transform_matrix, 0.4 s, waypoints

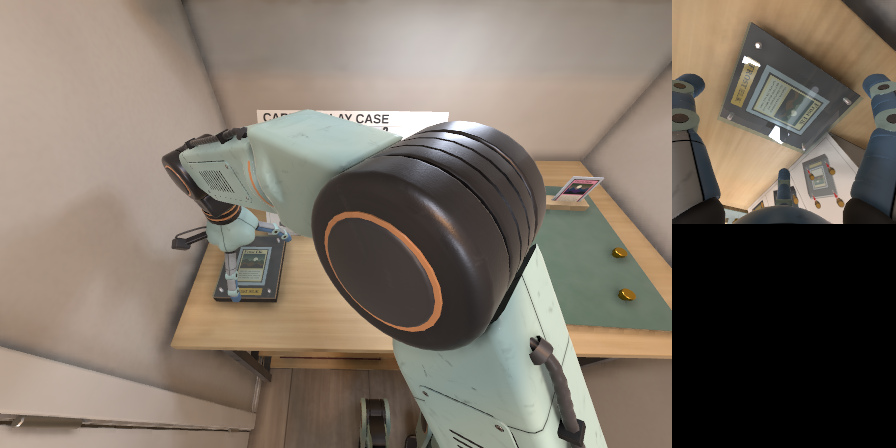R 345 435 66, 1 0 -100, 100 7 1, 142, tips 0 -94 139, 81 47 139, -82 47 139. Base. Camera 55 216 571, 62 5 -79, 8 -100 0
matrix: -0.066 0.998 0.008 0.345 0.998 0.066 -0.003 0.435 -0.003 0.008 -1.000 0.066; gripper: 0.142; thumb: 0.000 -0.094 0.139; index: 0.081 0.047 0.139; middle: -0.082 0.047 0.139
base: 0.000 0.000 0.000

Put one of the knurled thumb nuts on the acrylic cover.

matrix: -0.096 0.995 0.008 0.345 0.995 0.096 -0.003 0.429 -0.004 0.008 -1.000 0.076; thumb: 0.000 -0.084 0.146; index: 0.072 0.042 0.146; middle: -0.072 0.042 0.146
